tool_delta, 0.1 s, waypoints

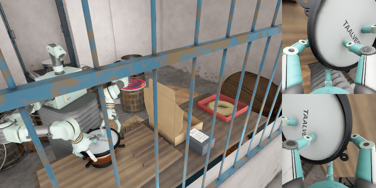R -305 677 673, 15 93 35, -36 38 -85, 90, tips 0 -50 146, 45 31 147, -45 30 147. L -240 678 821, -14 93 -35, -35 -38 -85, 91, tips 0 49 146, 46 -30 147, -47 -31 146. Base. Camera 822, -3 46 89, 100 6 0

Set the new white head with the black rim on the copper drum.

R500502511500500499485t500502500i498494500m502495500 L500497510500501500484t500497500i495507500m505508500 B500500500
